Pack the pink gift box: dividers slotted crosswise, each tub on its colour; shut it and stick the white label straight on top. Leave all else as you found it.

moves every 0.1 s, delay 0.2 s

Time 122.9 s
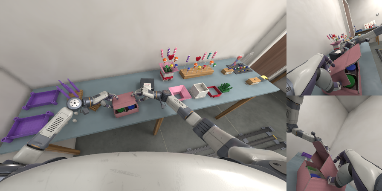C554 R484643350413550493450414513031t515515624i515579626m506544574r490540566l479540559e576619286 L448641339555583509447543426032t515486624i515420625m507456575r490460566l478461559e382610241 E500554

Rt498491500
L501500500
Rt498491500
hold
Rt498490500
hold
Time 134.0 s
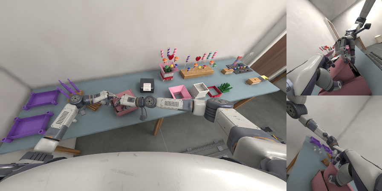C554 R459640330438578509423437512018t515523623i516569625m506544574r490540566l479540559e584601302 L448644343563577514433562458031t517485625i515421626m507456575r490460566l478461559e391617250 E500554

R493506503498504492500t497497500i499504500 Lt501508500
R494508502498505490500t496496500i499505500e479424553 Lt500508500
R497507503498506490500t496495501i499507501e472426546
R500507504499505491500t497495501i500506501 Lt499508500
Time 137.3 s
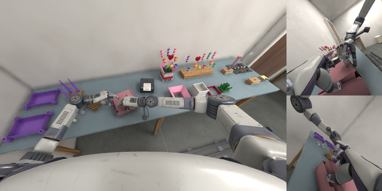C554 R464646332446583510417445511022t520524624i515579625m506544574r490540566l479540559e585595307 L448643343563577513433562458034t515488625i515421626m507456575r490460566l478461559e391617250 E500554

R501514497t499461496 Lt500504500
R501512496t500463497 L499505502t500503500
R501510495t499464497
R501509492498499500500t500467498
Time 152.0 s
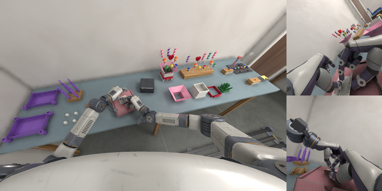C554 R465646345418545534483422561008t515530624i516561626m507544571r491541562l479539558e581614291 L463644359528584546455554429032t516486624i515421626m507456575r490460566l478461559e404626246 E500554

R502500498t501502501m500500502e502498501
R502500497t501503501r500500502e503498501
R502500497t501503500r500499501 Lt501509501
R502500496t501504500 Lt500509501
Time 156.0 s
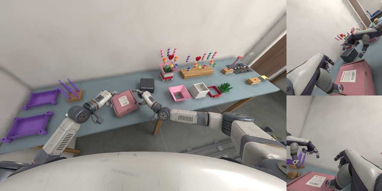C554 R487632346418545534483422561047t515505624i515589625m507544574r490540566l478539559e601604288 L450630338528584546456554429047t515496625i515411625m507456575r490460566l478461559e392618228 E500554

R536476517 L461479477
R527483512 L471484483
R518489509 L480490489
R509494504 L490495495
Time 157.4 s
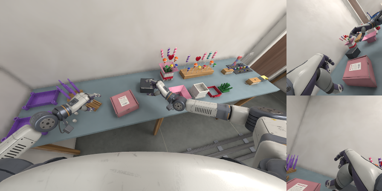C554 R506620354418545534483422561047t515504624i515589625m507544574r490540566l478539559e616589287 L429619325528584546455554429047t515496625i515411625m507456575r490460566l478461559e371587212 E500554

done
